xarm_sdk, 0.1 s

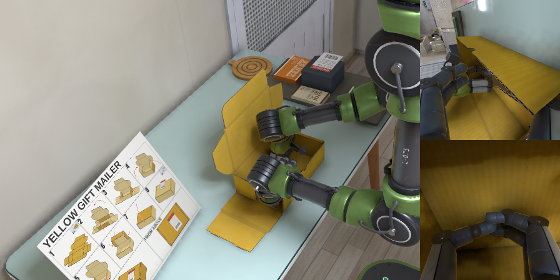R 495 -56 -3, 6 2 -100, 4 100 2, 0, tips 0 0 123, 12 2 125, -12 2 126. L 425 42 68, 12 -86 -50, 8 51 -85, 72, tips 0 45 145, 12 -44 146, -12 -44 147. Base. Camera -85 919 1114, 50 -57 -65, -82 -56 -14
right.set_servo_cartesian([494.6, -56.3, -2.8, 178.8, 3.6, 177.4])
right.set_gripper_position(0)
right.move_thumb(0.0, 0.1, 123.4)
right.move_index(11.5, 2.3, 124.8)
right.move_middle(-11.5, 1.7, 126.3)
left.set_servo_cartesian([425.1, 41.5, 67.8, -120.6, 7.6, -176.5])
left.set_gripper_position(487)
left.move_thumb(0.0, 45.2, 145.4)
left.move_index(11.5, -44.4, 146.2)
left.move_middle(-11.5, -44.0, 146.7)
base.move(0.0, 0.0, 0.0)

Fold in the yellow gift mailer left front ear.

right.set_servo_cartesian([492.6, -60.2, -13.0, 179.1, 3.5, 177.3])
right.move_thumb(0.0, 8.8, 118.0)
right.move_index(11.5, -6.8, 122.7)
right.move_middle(-11.5, -7.4, 122.3)
left.set_servo_cartesian([416.6, 36.7, 66.9, -120.0, 7.7, -176.8])
left.set_gripper_position(482)
left.move_thumb(0.0, 45.1, 144.8)
left.move_index(11.5, -43.4, 146.1)
left.move_middle(-11.5, -43.2, 145.9)
